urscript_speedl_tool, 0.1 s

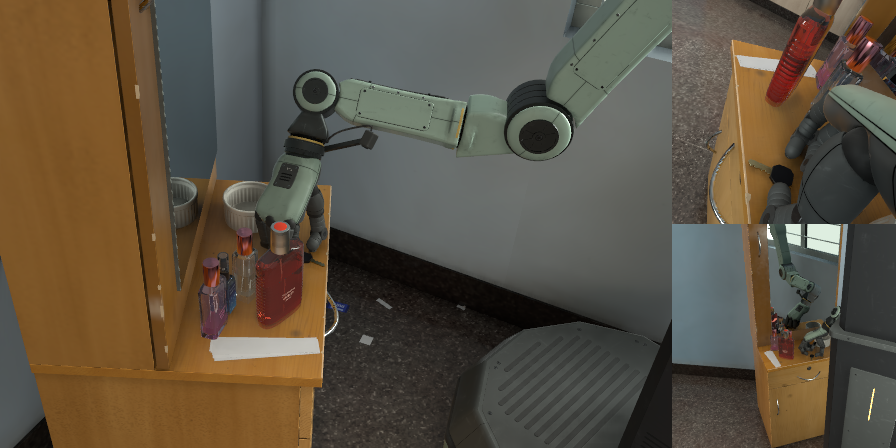R -12 836 990, 17 98 -10, -55 1 -84, 18, tips 22 31 129, 23 82 130, 8 53 89, -13 49 79. Camera 967, 3 61 79, 100 -5 0

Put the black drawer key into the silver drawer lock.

speedl(in_tool([0.010, -0.001, -0.007, 0.07, 0.53, -0.04]), a=5)
rq_move(216)
set_thumb([0.000, 0.000, 0.000])
set_index([0.000, 0.000, 0.000])
set_middle([0.000, 0.000, 0.000])
set_ring([0.000, 0.000, 0.000])
